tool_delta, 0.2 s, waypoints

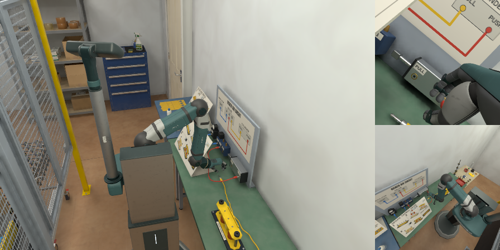R 210 1127 1298, 34 92 20, 88 -39 26, 25, tips 15 27 124, 24 67 125, 6 67 125. Base. Camera 1234, 0 52 86, 100 0 0

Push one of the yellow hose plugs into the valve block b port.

R500500501498502502501t500500500i500501500m500500500 B500500500
